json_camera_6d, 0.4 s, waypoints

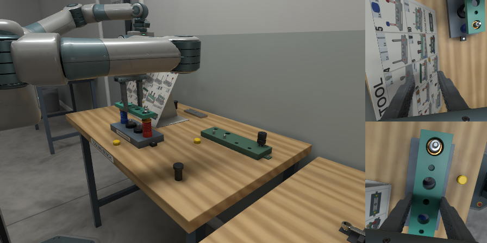R -212 -60 994, 1 94 34, -77 22 -60, 56. L -207 -293 1205, 1 94 33, -77 22 -60, 48. Base. Camera 399, 0 -94 -33
{"right": {"position": [-0.212, -0.060, 0.994], "rotation": [0.637, 0.256, -0.727, -0.771, 0.220, -0.598], "gripper": 0.056}, "left": {"position": [-0.207, -0.293, 1.205], "rotation": [0.635, 0.248, -0.731, -0.772, 0.216, -0.598], "gripper": 0.048}, "base": [0.000, 0.000, 0.000]}

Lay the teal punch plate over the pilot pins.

{"right": {"position": [-0.213, -0.034, 1.001], "rotation": [0.626, 0.249, -0.739, -0.780, 0.210, -0.590], "gripper": 0.046}, "left": {"position": [-0.206, -0.293, 1.206], "rotation": [0.636, 0.250, -0.730, -0.772, 0.214, -0.599], "gripper": 0.048}, "base": [0.000, 0.000, 0.000]}
